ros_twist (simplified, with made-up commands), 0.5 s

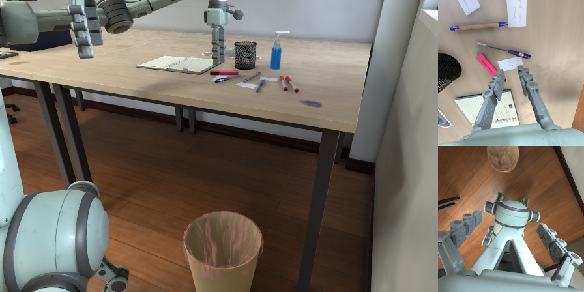R 331 42 949, 0 0 -100, 0 -100 0, 116. L 670 483 825, 0 0 -100, -59 -81 0, 31. Camera 441 -592 1062, 18 86 -47, 98 -21 -1

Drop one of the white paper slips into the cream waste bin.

right_twist: {linear: {x: 0.000, y: 0.000, z: 0.000}, angular: {x: 0.00, y: 0.00, z: 0.00}}
right_gripper: {position: 0.116}
left_twist: {linear: {x: 0.000, y: 0.002, z: -0.085}, angular: {x: 0.00, y: 0.00, z: 0.01}}
left_gripper: {position: 0.031}
